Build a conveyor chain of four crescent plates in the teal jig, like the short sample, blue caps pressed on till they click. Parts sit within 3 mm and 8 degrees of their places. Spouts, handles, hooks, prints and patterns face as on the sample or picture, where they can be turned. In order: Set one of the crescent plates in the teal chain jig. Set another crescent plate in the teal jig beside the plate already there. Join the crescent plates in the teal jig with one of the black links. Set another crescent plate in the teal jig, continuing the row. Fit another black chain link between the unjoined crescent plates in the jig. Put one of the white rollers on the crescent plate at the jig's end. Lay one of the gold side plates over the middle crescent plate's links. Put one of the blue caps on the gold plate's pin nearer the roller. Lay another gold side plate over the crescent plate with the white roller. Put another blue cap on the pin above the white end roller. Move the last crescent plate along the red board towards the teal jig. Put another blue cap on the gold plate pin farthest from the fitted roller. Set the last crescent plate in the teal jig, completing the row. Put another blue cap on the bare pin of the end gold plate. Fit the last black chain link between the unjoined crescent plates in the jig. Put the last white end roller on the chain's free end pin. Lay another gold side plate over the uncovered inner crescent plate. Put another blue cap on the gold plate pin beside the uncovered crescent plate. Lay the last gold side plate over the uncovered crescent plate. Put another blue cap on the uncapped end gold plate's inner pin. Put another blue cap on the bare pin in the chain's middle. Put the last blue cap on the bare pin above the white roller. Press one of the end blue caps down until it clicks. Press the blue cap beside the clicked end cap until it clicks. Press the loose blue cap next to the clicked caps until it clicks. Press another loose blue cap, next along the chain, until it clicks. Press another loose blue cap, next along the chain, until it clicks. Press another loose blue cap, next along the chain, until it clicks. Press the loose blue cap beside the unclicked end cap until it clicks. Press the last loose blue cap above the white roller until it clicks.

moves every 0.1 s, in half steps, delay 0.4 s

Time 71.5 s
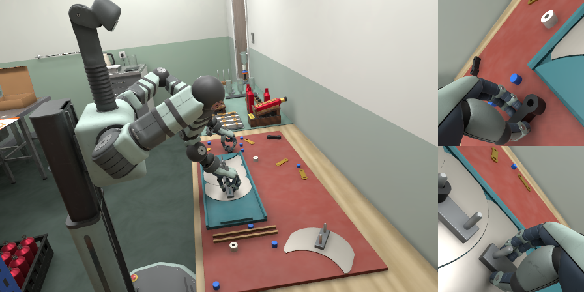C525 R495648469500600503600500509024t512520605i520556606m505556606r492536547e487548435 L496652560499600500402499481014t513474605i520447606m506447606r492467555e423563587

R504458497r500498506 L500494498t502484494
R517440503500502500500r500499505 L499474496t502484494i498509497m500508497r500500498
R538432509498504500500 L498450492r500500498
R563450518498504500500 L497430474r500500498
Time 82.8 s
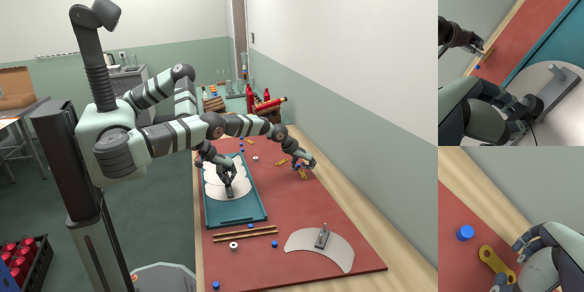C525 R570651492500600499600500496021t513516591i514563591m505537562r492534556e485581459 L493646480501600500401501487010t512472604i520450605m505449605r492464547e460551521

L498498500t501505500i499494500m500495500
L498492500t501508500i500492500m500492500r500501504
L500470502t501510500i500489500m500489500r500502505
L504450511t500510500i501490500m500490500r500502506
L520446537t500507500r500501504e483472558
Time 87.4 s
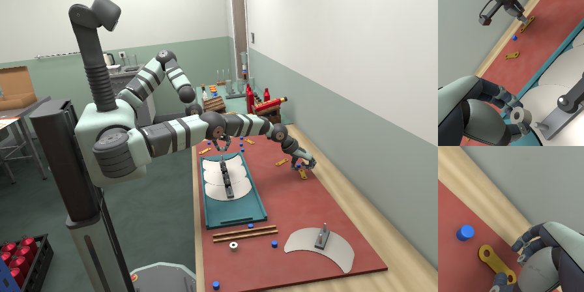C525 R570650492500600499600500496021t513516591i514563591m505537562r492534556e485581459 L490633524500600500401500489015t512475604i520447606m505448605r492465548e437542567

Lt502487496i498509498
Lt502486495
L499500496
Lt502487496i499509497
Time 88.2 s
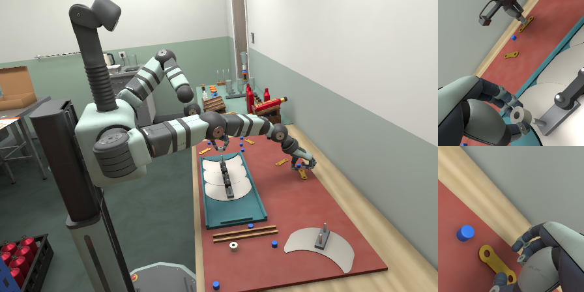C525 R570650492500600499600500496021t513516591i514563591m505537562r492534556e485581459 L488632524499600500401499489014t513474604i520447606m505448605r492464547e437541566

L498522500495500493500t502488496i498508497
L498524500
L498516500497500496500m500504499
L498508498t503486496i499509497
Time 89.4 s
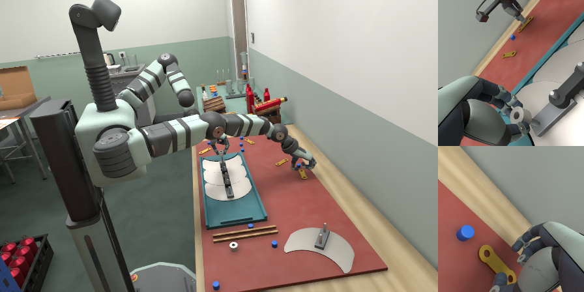C525 R570650492500600499600500496021t513516591i514563591m505537562r492534556e485581459 L488637524503600497401502489014t513475604i520447606m504449605r492464547e438546569

L498526498
L498514498
Lt501487496i499510497
Lt501488496i499509497
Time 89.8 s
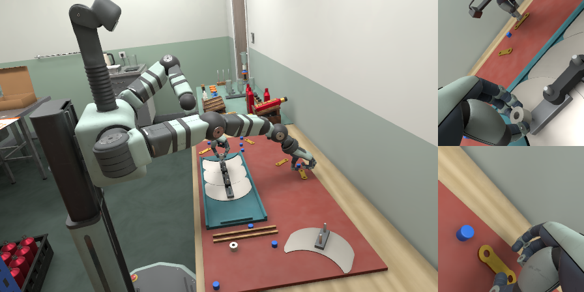C525 R570650492500600499600500496021t513516591i514563591m505537562r492534556e485581459 L488642524502600498401502490014t513475604i520447606m504449605r492464547e440549569

Lt501489497m499503499
R495500497t501502500i500499501 Lt501492498i499506498
R497514496t501505500i500496501 Lt500497500i500502500m500501500
R497526495i501495500 Lt501500500i500499500m501500500
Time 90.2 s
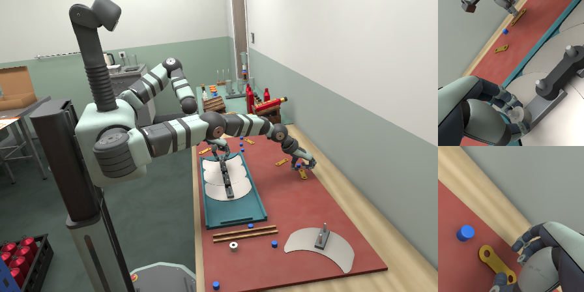C525 R570650492500600499600500496021t513516591i514563591m505537562r492534556e485581459 L488645524502600498401502490014t513475604i520447606m505448605r492464547e442551569

R497526495i501495500 L500500498t500501500m501499500
R497516495i501495500 Li500499500m500499500
R495508497t500502499i500495500 Li500499500m500498500
Ri500495500 Lt500502500i500497500m500497500
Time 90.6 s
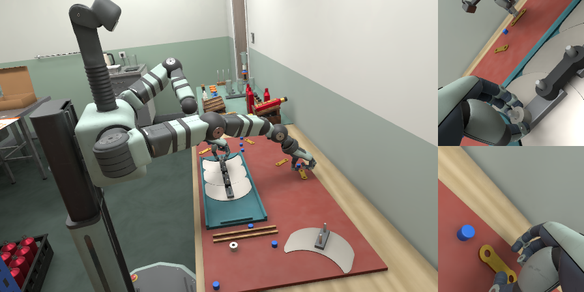C525 R570651492500600499600500496020t514517591i514562592m505537562r492534556e485582460 L488645524502600498401502490015t512475604i520447606m505448605r492464547e442551569

Rt500503500i500495500 L498496498t500506500i499493500m500493500r500501502
Rt500503500i500495500 L500492500t500508500i499492500m500491500r500501504
Rt500504500i500495500 L504478509t500506500i500494499r500501505
Rt500499500i500499500 L513466526i500498499r500501505
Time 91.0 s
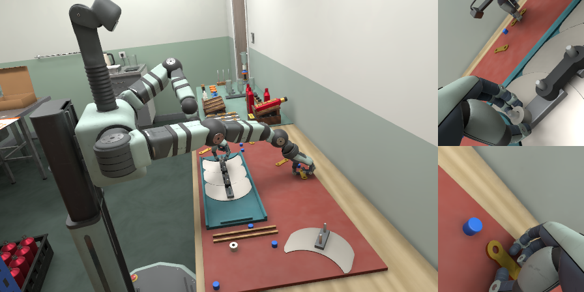C525 R570656492501600499600499496012t514521591i515556592m505537562r492534556e484587460 L488645524502600498401502490018t513477605i521445606m505447605r492464547e442551569

Rt500501499i500498499m500500499r500500499 L527474556t500501500r500501504e452508546
Rt501503498i501497498m500500497r500500497 L539492584502500502500r500501503e450526555
L544508599e455534550
R495498495t501504499i501496499m500500497 L549512600502500502500r500500501e467532537
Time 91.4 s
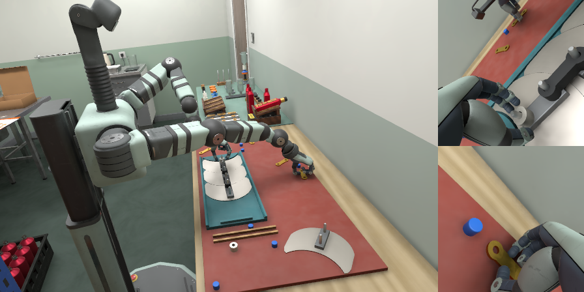C525 R570656492501600499600499496008t514524591i515551592m505537562r492534556e484587460 L488644525502600498401502490033t512484605i520437606m506438605r492465550e440550569

R485480495t500503499m500500497r500500498 L549514600r500500501
R472462493i500495498r500500498 L548512596502500502500
R448454494500498500500t499504499m500500497r500500498 L542512587
R424462495500496500500e505402466 L536510576
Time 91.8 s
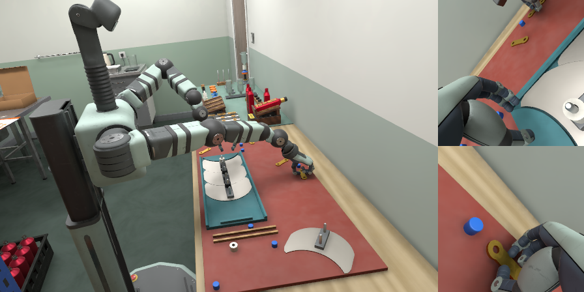C525 R570656492500600499600500496007t515524590i515552591m505537560r492534553e484587460 L496641540501600498401501490035t512485605i520437605m506437605r492466555e430553579

R406468498500494500500t500504498i501495498m500500498r500500498e498412468 L527514562502498500500
R396474498500494500500 L521518545
R389478496498494500500 L513518526
R387480494498494502500m500501499r500501499 L504508509
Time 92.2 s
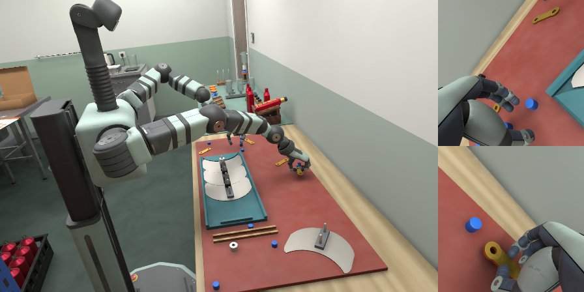C525 R566651492500600499600500496007t515524591i515551592m505537557r492534551e486571457 L506644559500600499401500490035t512485605i520437605m506437605r492466555e427558584

R387480494500494502500
R385478495500494502500
R385478497498494502500
R387480498498494502500
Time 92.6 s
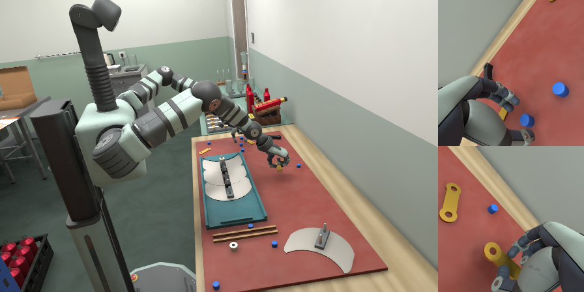C525 R543644492501600499600499500007t515524591i515551592m505537555r492534549e484553451 L512648572499600500401499489035t512485605i520437605m506437605r492466556e429562584

R389480498500496500500 L500498498
R393480495500496500500
R409484496500496502500
R432488497500496502500
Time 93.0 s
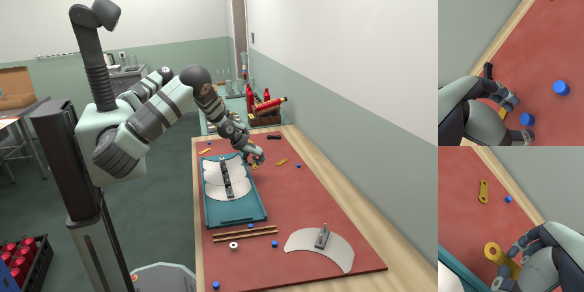C525 R519640492500600500600500505008t515524591i515551592m505538554r492535549e478541450 L511649572499600500401499489035t512485605i520437605m506437605r492466556e429562584

R460492496
R483496497
hold
hold
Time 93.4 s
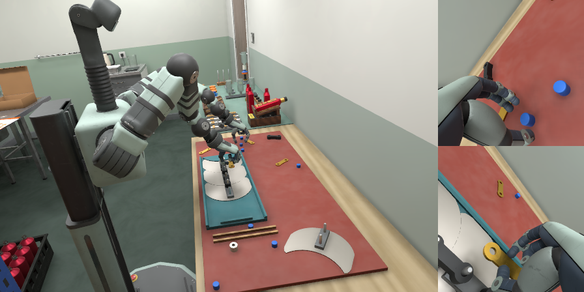C525 R497636492500600500600500508008t515524591i515551592m505538554r492535549e470534453 L512649572500600500401500489035t512485605i520437605m506437605r492466556e429562584

hold
hold
hold
R502500498
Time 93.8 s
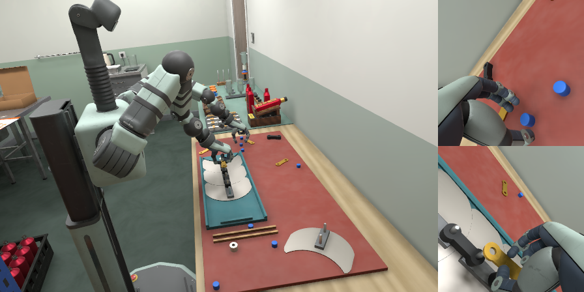C525 R492635492500600500600500509008t515524591i515551592m505538554r492535549e467532454 L512649572499600500401499489035t512485605i520437605m506437605r492466556e429562584

hold
R500500498
hold
hold
R498504498508500500500
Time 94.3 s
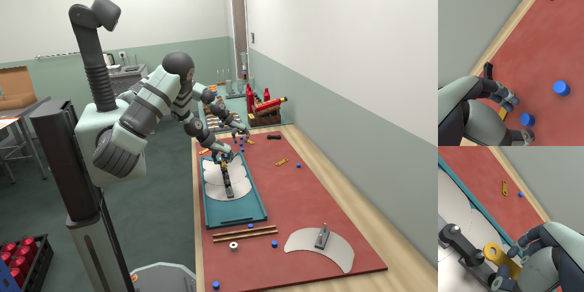C525 R493635492500600500600500509008t515524591i515551592m505538554r492535549e467532454 L512649572500600500401499489035t512485605i520437605m506437605r492466556e429562584

R499512496517500503500
R501516496521500502500
R501514496521500502500
R497514496
R498512498
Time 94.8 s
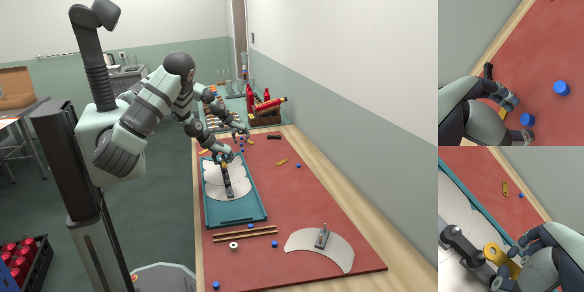C525 R493636492500600502600500509008t515524591i515551592m505538554r492535549e468533453 L512649572500600500401500489035t512485605i520437605m506437605r492466556e429562584

R498508498502498500500
hold
R499498496500500500500
hold
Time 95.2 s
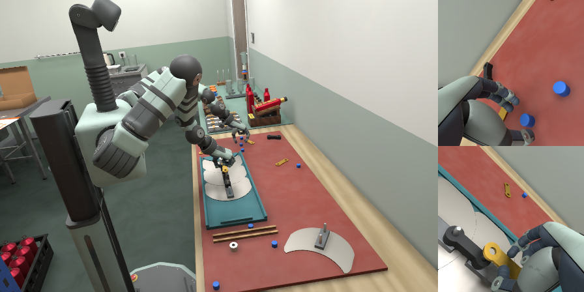C525 R493640492498599515600501509008t515524591i515551592m505538554r492535549e473535450 L512649572499600500401499489035t512485605i520437605m506437605r492466556e429562584

hold
R498504498
R500510498
R499514496
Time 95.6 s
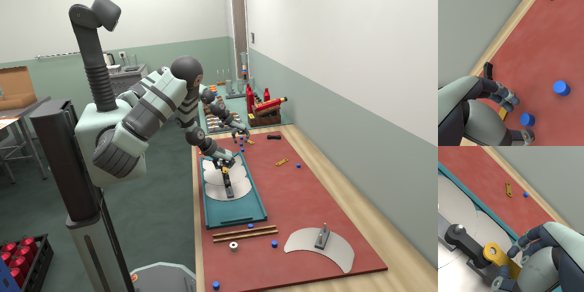C525 R493640492498599515600501510008t515524591i515551592m505538554r492535549e473536450 L512649572500600500401499489035t512485605i520437605m506437605r492466556e429562584

R499516496
R500512498e513518504
R500508498e510514500
hold
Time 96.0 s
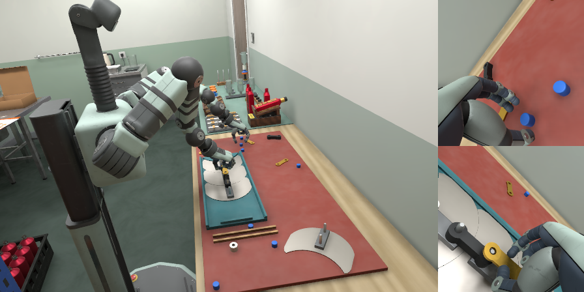C525 R493642492498599515600501510008t515524591i515551592m505538554r492535549e473537451 L512649572500600500401500489035t512485605i520437605m506437605r492466556e429562584

R497502496
hold
hold
Rt500502499i501497499 L500510498500500502500t500496500i500503500m500504500
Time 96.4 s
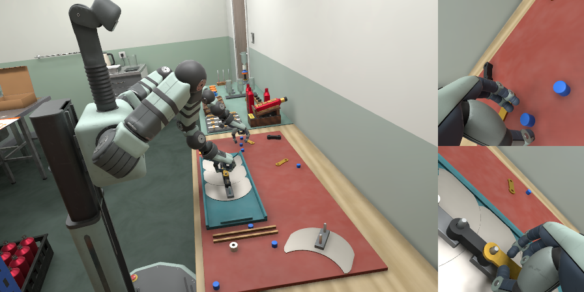C525 R493645492498599515600500509008t515524591i515551592m505538554r492535549e475539452 L512649572500600500401499489035t512485605i520437605m506437605r492466556e429562584

Rt499500500i500499500 L500518498t500492500i500506500m500507500
Rt500499500i500501500 L500518498t500490500i500509500m500510500
L498512500t500490500i500511500m500510500
Rt500498500i500502500 L498504498t500496500i500505500m500505500
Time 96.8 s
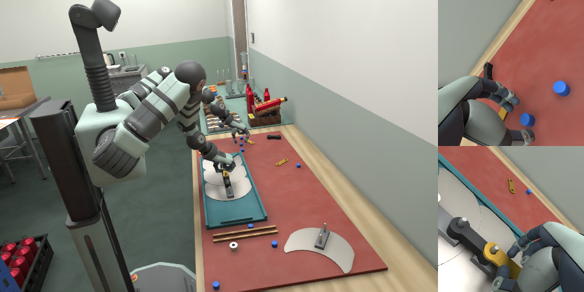C525 R493645492498599515600500510008t515524591i515551592m505538554r492535549e475540452 L512649572499600500401499489035t512485605i520437605m506437605r492466556e429562584

R498498498t500498500i500502500 L498500498t500496500i500505500m500504500
R498496498t499495500i499507500m500499502r500500502 Lt501496499i500501500m500502499
R499492496t499494500i499508500m500499504r500499504 Lt501489496i499504498m499505497r500500498
R506478489500498500500m500500505r500499505 Lt502484493i498506497m499507496
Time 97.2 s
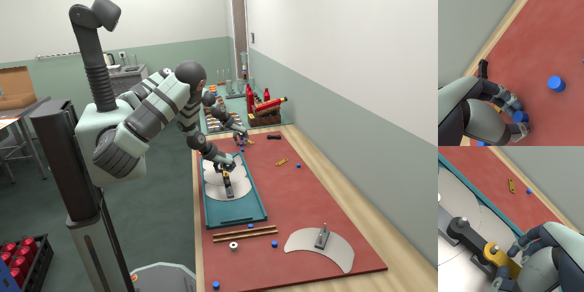C525 R493645492498599515600501510009t515523591i515552592m505538554r492535549e475540452 L512653572499600500401498489014t512474605i520448605m506448606r492466556e430564583

R514464479500494498500t500499500m500500505r500499504 L499494496t501486494i499507497r500500497
R532464455497486496500m500500504 L495476487t501486495i499509497m500507498
R549474431495480497500r500500502 L493456473r500500498
R559484417495476497500 L485452444r500500498
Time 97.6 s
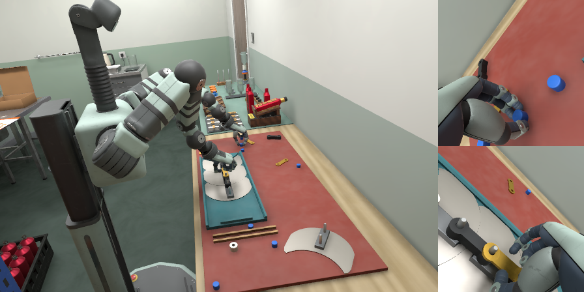C525 R493644492498599515600501510018t514518591i514559592m505537557r492534552e475539452 L512653572499600500401499489010t513472604i520448605m505450604r492466555e430564583

R562490414495474497500m500500501 L477458415r500500498
R564494412495474495500 L471470398e513476483
R564494412495474495500 L468476392r500500498
R562494414493474497500 L466480391
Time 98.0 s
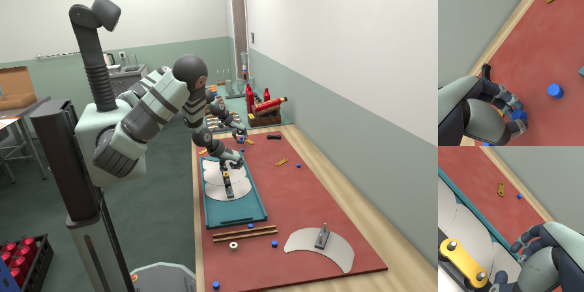C525 R501637481498599512598499521019t514518591i514561592m505537562r492534555e477534437 L511647569499600500401499489008t513471603i521449605m505451605r492466552e429561583

R562494414493474497500 L468480392
R560494414493474497500e480534402 L468482392r500499498
R560494414493476497500 L468482392
R560494414493476497500 L469480394
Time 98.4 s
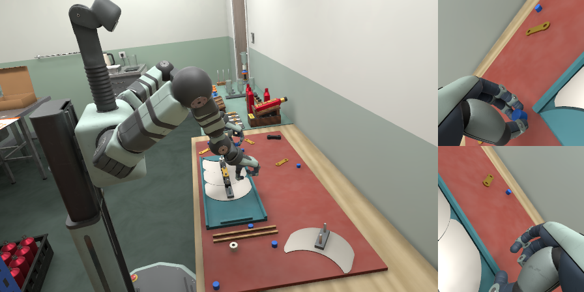C525 R512637465498600509593498536019t514518591i514561592m505537562r492534556e481537407 L505642550499600500401499489008t513471603i521449605m505451605r492466550e431555580

R561494416495474497500 L469482394e549472417
R558494421496476499500 L469482398r500499499e544476414
R553494428494478499500 L471484404
R540494445496482499500 L475486425
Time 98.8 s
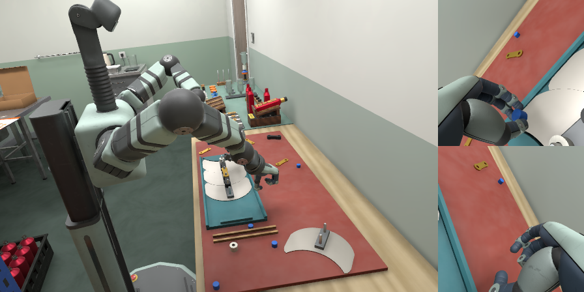C525 R525636447498600505585499553019t514518591i514561592m505537562r492534556e476543385 L499638527499600501401499489008t513471603i521449605m505451605r492465548e440548568

R525496464498490498500 L482490451
R511496484498496498500 L489494476
hold
hold
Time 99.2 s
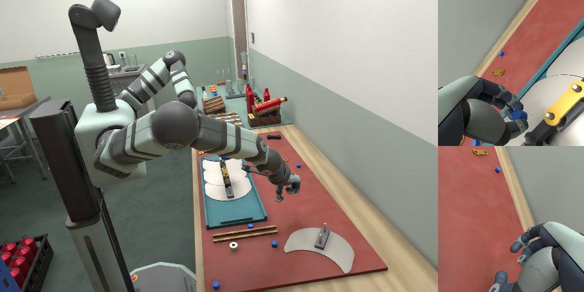C525 R539635428499600501573500568019t514518591i514561592m505537562r492534556e474547378 L492634503499600501401499489008t513471603i521449605m505451605r492464547e449542549

R498498502500500500500
hold
hold
hold
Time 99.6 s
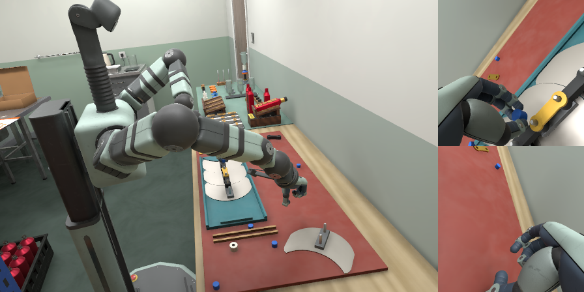C525 R542635424499600500571500571019t514518591i514561592m505537562r492534556e474548377 L491633498499600501401499489008t513471603i521449605m505451605r492464546e451540542

Lt500487496i498509497
R495498503 L497500505
R495498505
hold
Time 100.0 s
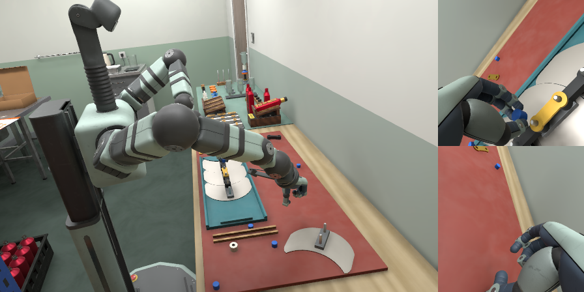C525 R542635424499600500571500571019t514518591i514561592m505537562r492534556e474548377 L491633499499600500401499489008t513471603i521449605m505451605r492464546e451540542

hold
hold
Ri499501501
Rt500496506i500506507m500500508
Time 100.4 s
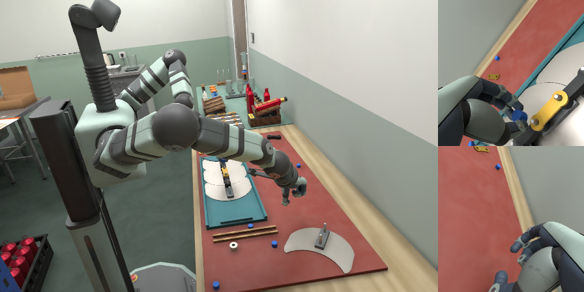C525 R541635425499600500571500571019t514518591i514561592m505537562r492534556e474548377 L491633499499600500401499489008t512471604i520450605m505451605r492464546e451540543

Rt500487512i501516512m499507525
Rt500477512i503523510m499531539
Rt500477506i504521504m500549532
Rt499485501i505511500m501539516
Rm501523502
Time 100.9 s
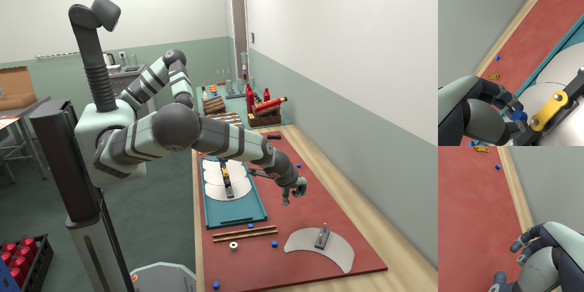C525 R542635425499600500571500571023t514515594i514565597m505536567r492534556e474548377 L491633499499600500401499489008t512471604i520450605m505451605r492464546e451540543

Rt499497499m501511500
hold
hold
hold
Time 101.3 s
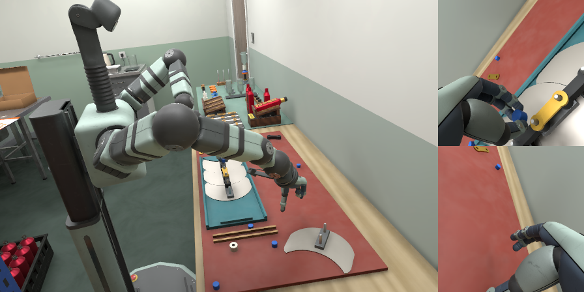C525 R542635425499600500571500571079t514492604i518589604m505578605r492534556e474548377 L491633499499600500401499489008t512471604i520450605m505451605r492464546e451540543

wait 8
Lt502486495
hold
hold
hold
hold
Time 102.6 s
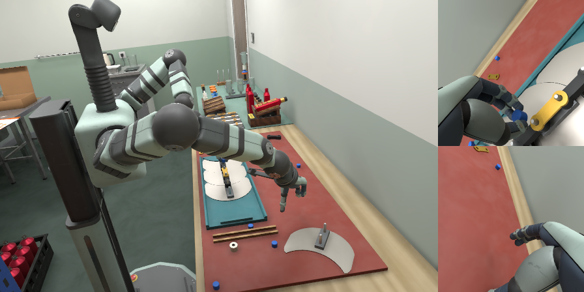C525 R542635425499600500571500571081t513489603i520589604m506589605r492534556e474548377 L491633499499600500401499489008t512471604i520450605m505451605r492464546e451540543

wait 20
R507492486500494500500t500502501i500498501m500498500 L496510503497500495500
R520488469500490500500t500501501i500500501m500499500 L495522503494500489500
R537500450500484500500 L494524501
R548516435500480500500m500501500 L496518501
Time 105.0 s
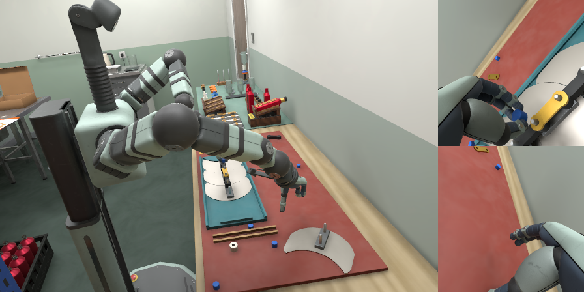C525 R542635425499600500571500571081t513489603i520589604m506589605r492534556e474548377 L491633499499600500401499489008t512471604i520450605m505451605r492464546e451540543

R553524428500478500500 L498510500
R548526433500480500500
R535522450500486498500
R522518469500490498500
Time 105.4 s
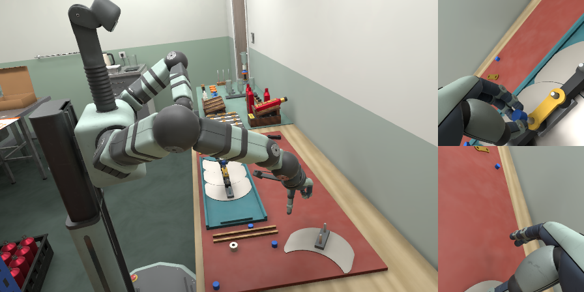C525 R546634419499600500566500575081t513490603i520588605m506588605r492534556e475549377 L490636499504600498401503489008t512471604i520450605m505451605r492464546e452542543

R509508486
hold
hold
hold
